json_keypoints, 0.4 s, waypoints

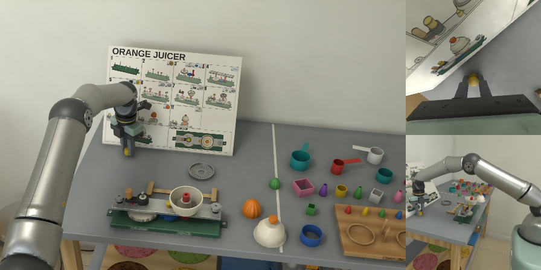R 730 -41 21, 0 0 -100, -57 -82 0, 23. Base. Camera -473 -351 990, 81 4 -59, 9 -99 5
{"arm": {"points": [729.8, -40.5, 141.1, 742.0, -23.1, 21.1, 717.7, -58.0, 21.1]}, "base": [0.0, 0.0, 0.000]}

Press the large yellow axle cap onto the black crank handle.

{"arm": {"points": [703.6, -50.3, 201.8, 713.6, -36.9, 81.9, 694.8, -64.0, 81.8]}}
